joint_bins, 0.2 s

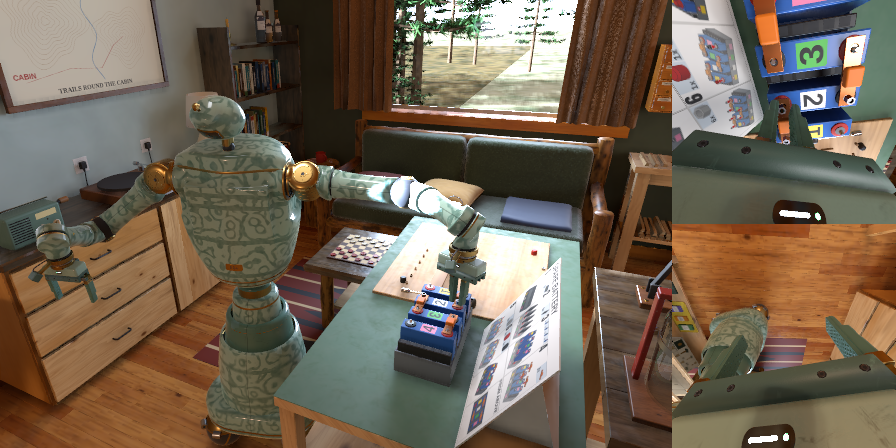R joints 14 52 5 115 164 164 124, 375 -430 48, -9 0 -100, 0 -100 0, 110. L joints 53 87 -39 63 125 -115 156, 372 700 147, 1 -1 -100, -60 -80 0, 16. Torso joints 307. Base. Camera 1380 575 802, -90 -17 -41, -17 98 -2

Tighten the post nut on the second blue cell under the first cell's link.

128 128 129 128 128 128 128 255 128 128 128 129 128 128 128 8 128 128 128 128
